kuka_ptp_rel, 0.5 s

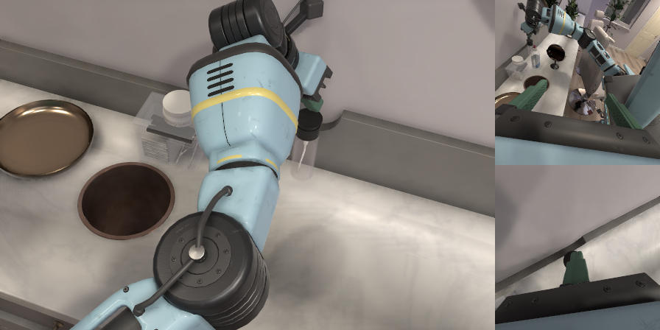R joints 142 39 -103 59 -106 84 -148, 710 -443 171, 39 -38 -84, -30 -91 28, 0. L joints 119 32 -29 112 -62 81 8, 367 60 376, -4 -90 -44, -99 -1 10, 110. Torso joints 358. Camera 66 -558 808, 60 20 -77, 34 -94 2

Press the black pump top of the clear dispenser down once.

R: PTP_REL {A1 8.40, A2 -0.12, A3 -0.61, A4 6.60, A5 3.41, A6 8.02, A7 3.54}
R: GRIP(69.2)
L: PTP_REL {A1 0.33, A2 -0.14, A3 -0.04, A4 -0.30, A5 0.01, A6 0.12, A7 0.01}
SET_torso({t1 -1.6})
